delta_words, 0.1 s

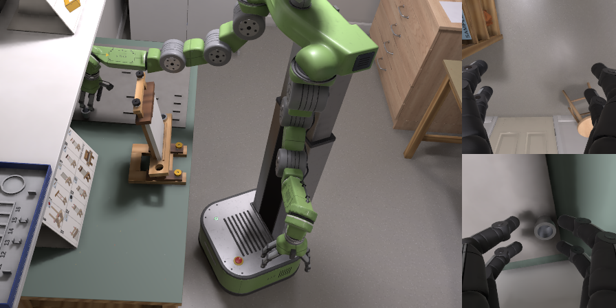R -430 1490 1518, -12 99 3, -23 0 -97, 45, tips 18 -31 147, 18 31 147, -18 30 147, -18 -31 147. L 316 1429 794, 0 100 0, 100 0 -5, 124, tips 19 71 146, 18 -70 147, -18 -70 147, -18 70 147. Base. Camera 1579, 7 76 65, 100 -10 0

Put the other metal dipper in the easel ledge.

R left 6 down 14 near 6 open 1i500500500m500501500r500499500 L right 0 open 1t500499500i500500500m500500500r500501500 B500500500
